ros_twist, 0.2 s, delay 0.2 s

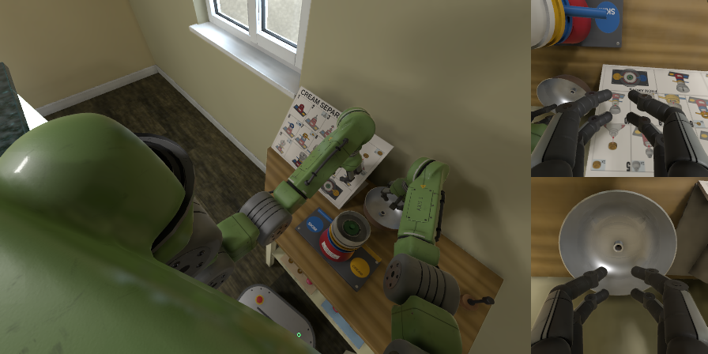R 689 -118 880, 29 -5 -96, 16 99 0, 33, tips 19 -24 147, 18 25 147, -18 24 147, -18 -24 147. L 591 94 989, 24 -5 -97, 20 98 0, 22, tips 19 19 146, 18 -18 146, -18 -18 146, -18 18 146. Base. Camera 92 43 1591, 44 34 -83, 61 -79 0

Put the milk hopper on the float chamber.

right_twist: {linear: {x: 0.002, y: -0.002, z: -0.031}, angular: {x: 0.00, y: 0.00, z: 0.00}}
right_gripper: {position: 0.033}
right_thumb: {thumb_x: 0.000, thumb_y: 0.000, thumb_z: 0.000}
right_index: {index_x: 0.000, index_y: 0.000, index_z: 0.000}
right_middle: {middle_x: 0.000, middle_y: 0.000, middle_z: 0.000}
right_ring: {ring_x: 0.000, ring_y: 0.000, ring_z: 0.000}
left_twist: {linear: {x: 0.000, y: 0.000, z: 0.000}, angular: {x: 0.00, y: 0.00, z: 0.00}}
left_gripper: {position: 0.021}
left_thumb: {thumb_x: 0.000, thumb_y: 0.000, thumb_z: 0.000}
left_index: {index_x: 0.000, index_y: 0.000, index_z: 0.000}
left_middle: {middle_x: 0.000, middle_y: 0.000, middle_z: 0.000}
left_ring: {ring_x: 0.000, ring_y: 0.000, ring_z: 0.000}
cmd_vel: {linear: {x: 0.000, y: 0.000}, angular: {z: 0.00}}
